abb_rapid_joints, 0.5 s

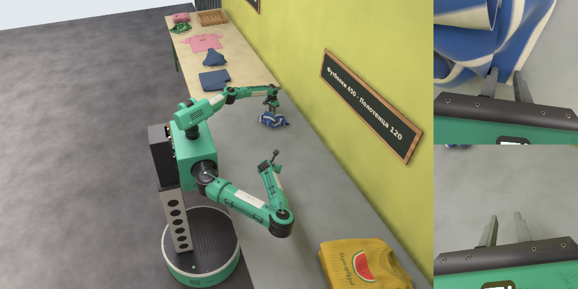R joints 94 54 -103 136 47 -43 51, 492 -80 966, 49 59 -65, 77 -64 0, 29. L joints 82 42 -100 32 99 -74 -168, 740 597 814, 5 2 -100, -38 93 0, 27. Torso joints 588. Base. Camera -40 -1236 2297, 13 73 -68, 97 -23 -6
T_ROB_R: MoveAbsJ [93.6,54.0,-103.0,136.4,47.2,-42.9,51.1], vmax, fine, tool0;
T_ROB_R: g_MoveTo 28.7;
T_ROB_L: MoveAbsJ [82.4,42.4,-100.2,32.2,99.5,-73.9,-168.4], vmax, fine, tool0;
T_ROB_L: g_MoveTo 27.5;
Set_torso [587.9];
Set_base [0.0,0.0,0.0];

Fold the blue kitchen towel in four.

T_ROB_R: MoveAbsJ [93.6,53.9,-103.1,136.2,47.4,-42.9,51.0], vmax, fine, tool0;
T_ROB_R: g_MoveTo 29.2;
T_ROB_L: MoveAbsJ [82.0,41.9,-100.0,31.5,99.5,-73.8,-168.6], vmax, fine, tool0;
T_ROB_L: g_MoveTo 20.8;
